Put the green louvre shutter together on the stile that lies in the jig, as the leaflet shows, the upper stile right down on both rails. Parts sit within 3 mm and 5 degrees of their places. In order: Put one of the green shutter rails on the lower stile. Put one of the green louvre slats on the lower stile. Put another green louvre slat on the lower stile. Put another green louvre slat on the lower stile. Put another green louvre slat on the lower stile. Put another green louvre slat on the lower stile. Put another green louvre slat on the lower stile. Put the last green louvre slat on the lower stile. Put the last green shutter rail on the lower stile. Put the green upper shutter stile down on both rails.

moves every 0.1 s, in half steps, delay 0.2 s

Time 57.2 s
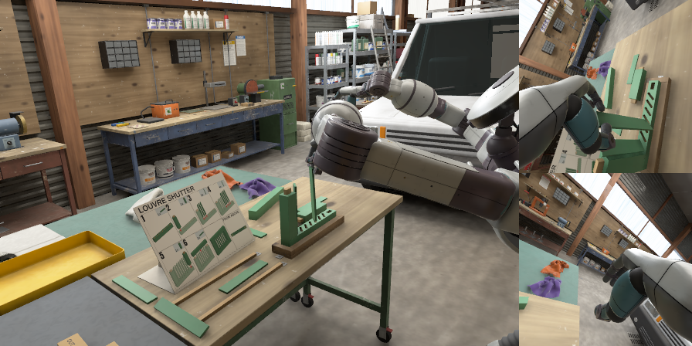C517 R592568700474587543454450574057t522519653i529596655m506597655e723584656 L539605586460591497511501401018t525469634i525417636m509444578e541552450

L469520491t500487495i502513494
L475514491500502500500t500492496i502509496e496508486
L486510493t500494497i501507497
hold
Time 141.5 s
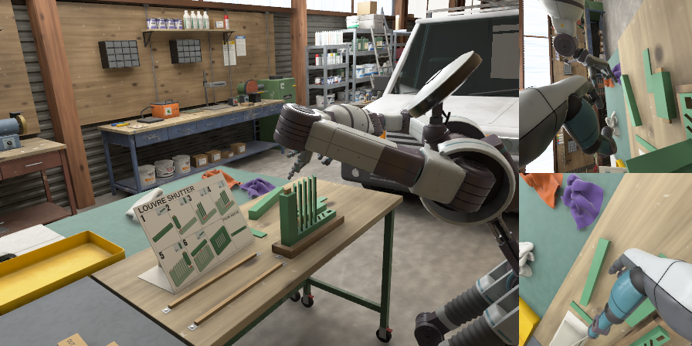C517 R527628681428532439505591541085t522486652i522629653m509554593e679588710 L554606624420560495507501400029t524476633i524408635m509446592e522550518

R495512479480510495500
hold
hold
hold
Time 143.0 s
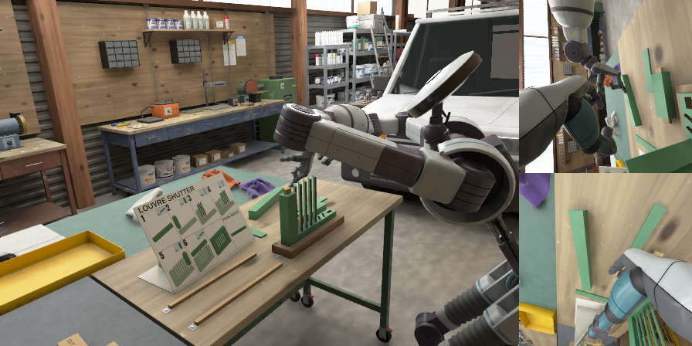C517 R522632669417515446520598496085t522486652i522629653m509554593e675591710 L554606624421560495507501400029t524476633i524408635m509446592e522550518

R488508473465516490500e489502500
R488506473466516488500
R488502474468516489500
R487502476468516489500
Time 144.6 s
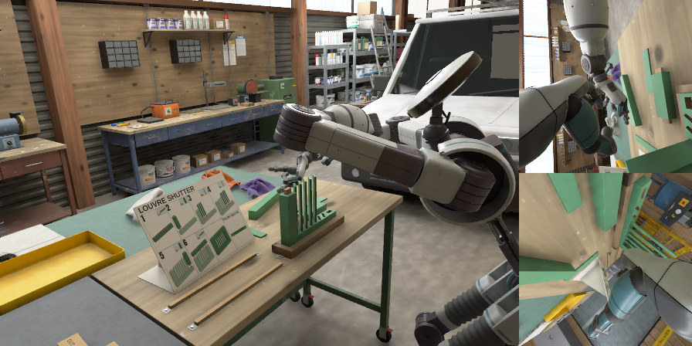C517 R508631652402510484518537409085t522486652i522629653m509554593e664596710 L554606624421560495507501400029t524476633i524408635m509446592e522550518

R479486493468516489500
R479484495469516491500
R479484495469518491500
R479482495467518491500
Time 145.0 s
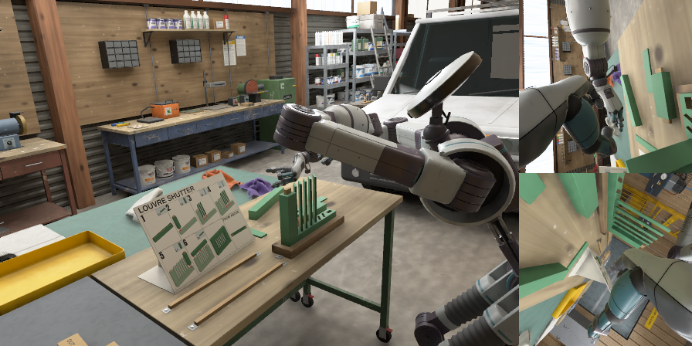C517 R504628651401516493509513401085t522486652i522629653m509554593e661598710 L554606624421560495507501400029t524476633i524408635m509446592e522550518

R478480496467516491500
R479482499469516491500
R480484502474516491500
R485488501481512493500
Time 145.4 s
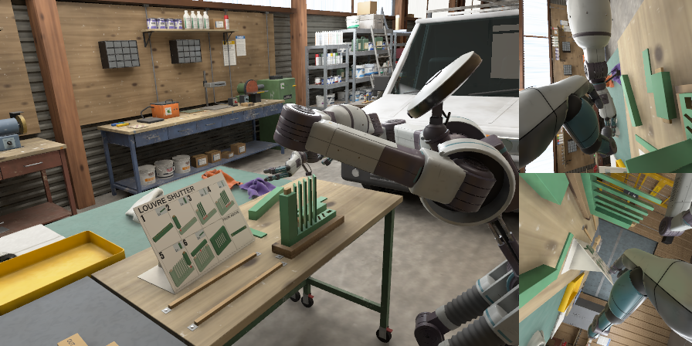C517 R499624651403523501496488401085t522486652i522629653m509554593e659600710 L554606624421560495507501400029t524476633i524408635m509446592e522550518

R492490499488506498500
R496498499494504500500
hold
R500500500
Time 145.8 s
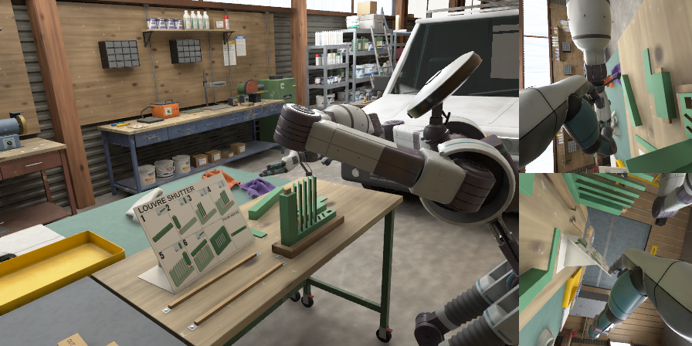C517 R497623651404526505489478403085t522486652i522629653m509554593e657601709 L554606624421560495507501400029t524476633i524408635m509446592e522550518

hold
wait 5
R497498501
R495494502499502502500
R492490504499504504500e498502499
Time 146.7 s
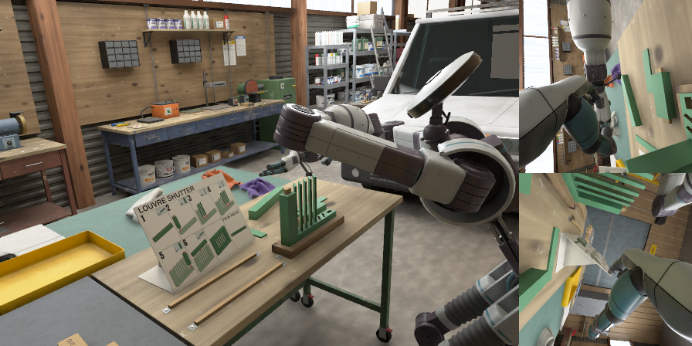C517 R497622651404526505489478403085t522486652i522629653m509554593e657601709 L554606624421560495507501400029t524476633i524408635m509446592e522550518

R490488505497506503500e498500499
R487484506496506505500e494498500
R487486508496508505500
R483484513496510505500
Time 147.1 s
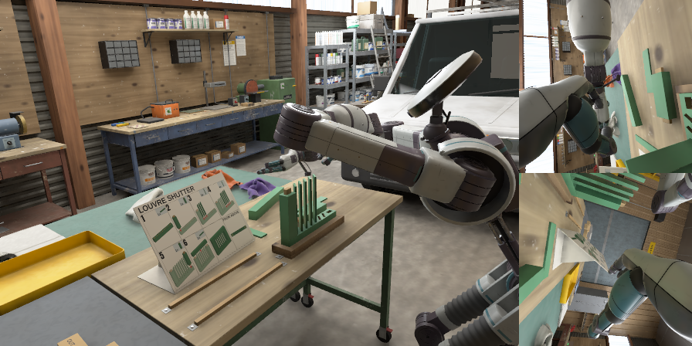C517 R495620652403524508486476404085t522486652i522629653m509554593e656601709 L554606624421560495507501400029t524476633i524408635m509446592e522550518

R482484515497512503500e494510498
R484488516497512503500e494508498
R484490516499512502500e494510498
R484496516498512499500e490510499
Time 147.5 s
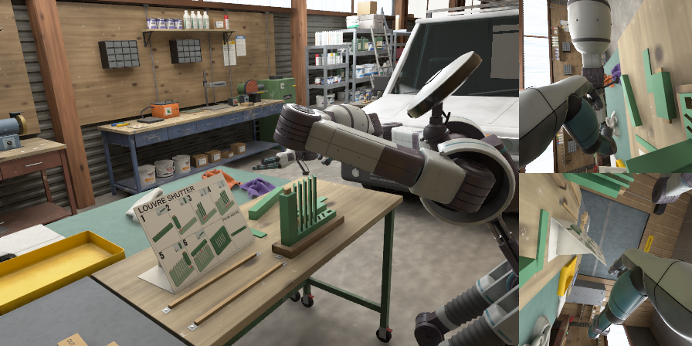C517 R491616656404521515479473406085t522486652i522629653m509554593e655603709 L554606624420560495507501400029t524476633i524408635m509446592e522550518

R485496514499512497500
R485504512500512494500
R488506511500510494500e491516497
R492510506499508491500e491526495
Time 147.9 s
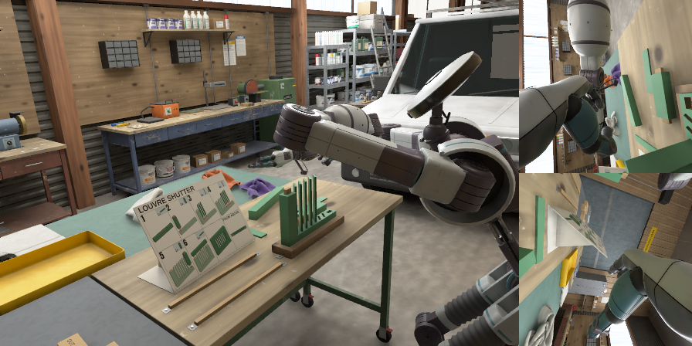C517 R488616659406524523470473408085t522486652i522629653m509554593e652604709 L554606624420560495507501400029t524476633i524408635m509446592e522550518

R495516502500506489500e493524495
R497516497502502488500e489514496
R501520492503498486500e491514497
R502518488500496487500e492512497
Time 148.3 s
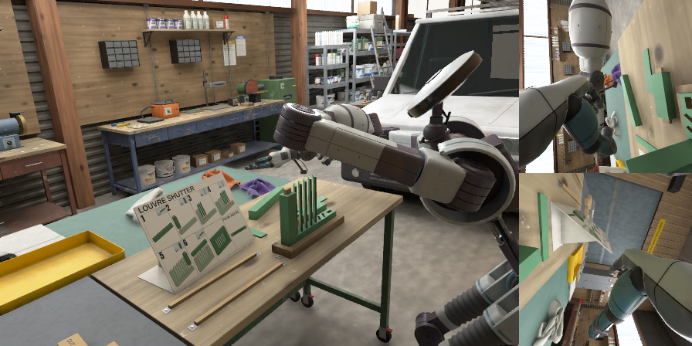C517 R486620660409531527465476410085t522486652i522629653m509554593e651608708 L554606624421560495507501400029t524476633i524408635m509446592e522550518

R503516484500494487500e492510497
R505514480500492487500e492510497
R508514477500490489500e493514495
R508512477499490491500e495514496
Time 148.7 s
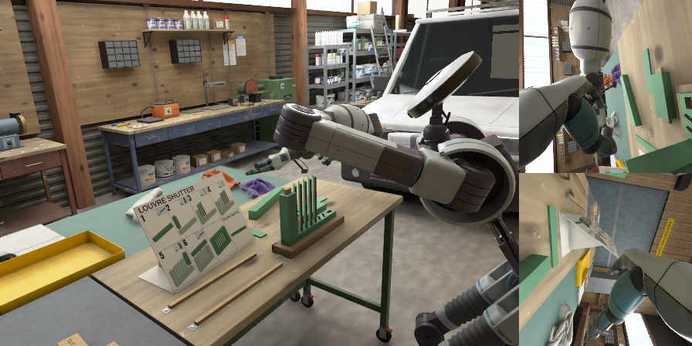C517 R487624656411540523467480408085t522486652i522629653m509554593e649610707 L554606624420560495507501400029t524476633i524408635m509446592e522550518

R508508477500490494500e494508498
R507506479500490494500e494506498
R507502481499490496500
R506502483499492497500
